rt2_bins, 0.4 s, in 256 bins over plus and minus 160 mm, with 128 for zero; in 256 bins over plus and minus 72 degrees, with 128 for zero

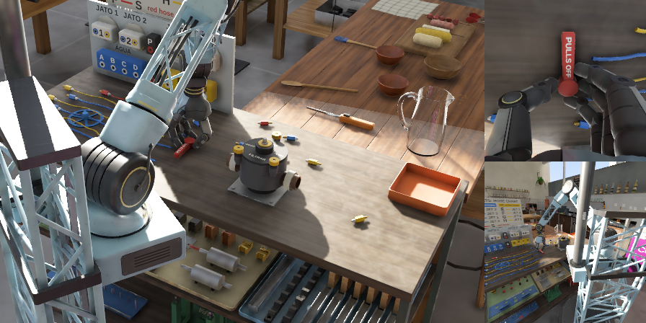R 486 495 845, -2 7 -100, -50 86 7, 32, tips 0 -23 174, 30 21 177, 0 32 179, -30 8 173. Base. Camera -321 -1158 2010, 43 71 -56, 87 -50 4

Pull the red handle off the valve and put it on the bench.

0 128 128 128 128 128 128 189 128 123 128 128 134 128 128 132 128 128 136 130 128 128 128
